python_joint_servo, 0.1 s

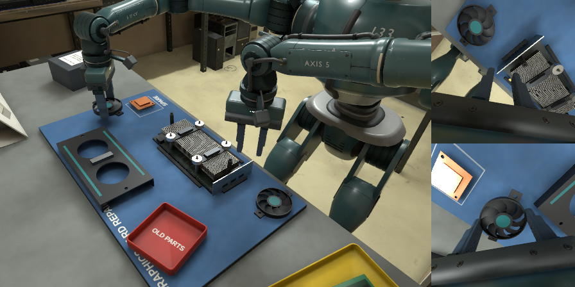R joints 95 63 -98 78 -87 87 -125, 501 -440 63, -1 1 -100, 66 76 0, 76. L joints 112 8 -106 98 110 -76 -65, 390 -31 105, 0 1 -100, 52 -86 -1, 31. Torso joints 300. Base. Camera 833 283 544, -57 -53 -63, -71 70 5
right.servo_j([1.655, 1.102, -1.707, 1.359, -1.513, 1.523, -2.175])
right.gripper.move(0.076)
left.servo_j([1.949, 0.146, -1.854, 1.708, 1.925, -1.321, -1.136])
left.gripper.move(0.031)
torso.move(0.300)
base.move(0.000, 0.000, 0.000)

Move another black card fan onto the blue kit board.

right.servo_j([1.638, 1.094, -1.713, 1.317, -1.511, 1.502, -2.070])
right.gripper.move(0.066)
left.servo_j([1.904, 0.063, -1.796, 1.634, 1.898, -1.360, -1.578])
